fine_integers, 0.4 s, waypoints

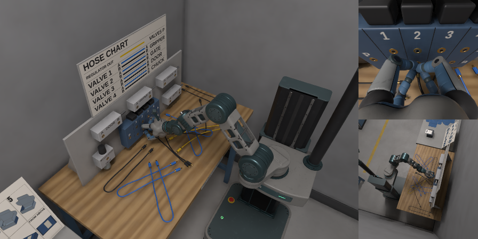R 178 -660 101, -4 -84 -54, -69 42 -59, 10, tips 0 -12 151, 4 0 148, 0 17 154, -19 0 155. Base. Camera 967 29 1146, -62 -38 -69, -53 85 1
17767,-65976,10068,8899,-22972,12259,1046,0,-1203,15090,411,0,14760,0,1742,15422,-1886,0,15470,0,0,0

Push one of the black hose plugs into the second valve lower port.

17727,-67270,10288,8700,-22448,12853,0,0,-214,14496,-845,0,13868,0,-1089,13541,1054,0,13538,16,0,0
